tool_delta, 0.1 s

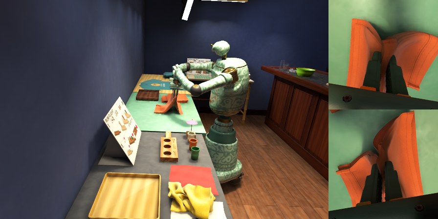R 118 530 2059, -6 100 0, 100 6 -2, 7. L 121 532 1851, -4 100 0, -100 -4 -1, 9. Base. Camera 691, 1 33 94, 100 -4 0

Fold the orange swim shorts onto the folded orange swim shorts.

R500493486503500500499 L500506485497500500496 B500500500
